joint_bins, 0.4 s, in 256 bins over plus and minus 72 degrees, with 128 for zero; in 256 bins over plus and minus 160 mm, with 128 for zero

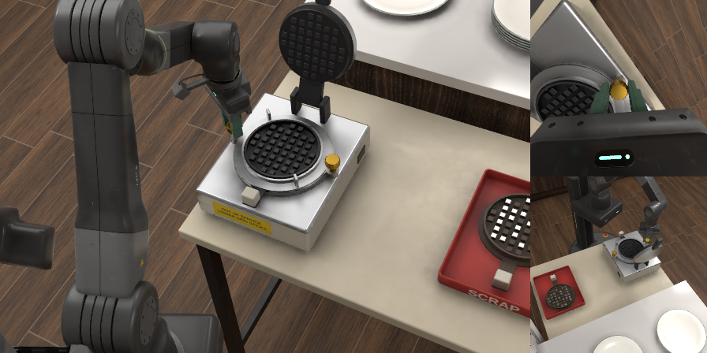R joints 8 40 86 0 54 49, 549 -130 887, 0 1 -100, 84 54 0, 29. Torso joints 423. Base. Camera -493 -367 2047, 61 11 -78, 6 -99 -9

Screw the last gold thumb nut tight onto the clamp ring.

128 128 128 128 129 213 1 128 128 128 128
